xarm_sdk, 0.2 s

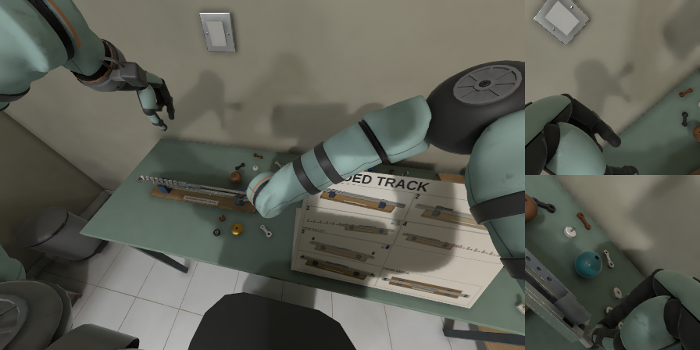R 454 49 72, 4 -3 -100, 100 -8 4, 0, tips 14 33 104, 15 43 106, 5 38 52. L 434 280 336, 0 0 -100, -99 -12 0, 14, tips 13 -21 104, 13 -58 105, 6 -37 62. Base. Head 11 41. Camera 165 18 539, 61 15 -78, 20 -98 -3
right.set_servo_cartesian([453.8, 49.3, 71.8, 177.8, 1.8, 85.3])
right.set_gripper_position(0)
right.move_thumb(14.0, 32.5, 104.1)
right.move_index(14.7, 43.1, 105.5)
right.move_middle(5.4, 37.7, 52.5)
left.set_servo_cartesian([433.6, 279.9, 336.2, 179.9, -0.1, -83.1])
left.set_gripper_position(145)
left.move_thumb(12.8, -20.8, 104.1)
left.move_index(13.0, -57.7, 105.0)
left.move_middle(5.7, -36.6, 61.9)
base.move(0.0, 0.0, 0.0)
head.move(11.4, 41.2)

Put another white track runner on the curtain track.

right.set_servo_cartesian([453.4, 51.5, 71.3, 177.8, 1.7, 85.2])
right.set_gripper_position(3)
right.move_thumb(15.9, 41.7, 100.8)
right.move_index(14.4, 37.8, 103.0)
right.move_middle(5.5, 37.7, 52.4)
left.set_servo_cartesian([433.1, 280.1, 336.4, 179.9, -0.1, -83.1])
left.set_gripper_position(143)
left.move_thumb(12.7, -20.6, 104.1)
left.move_index(12.9, -57.0, 104.9)
left.move_middle(5.7, -36.7, 62.1)
head.move(11.3, 41.3)
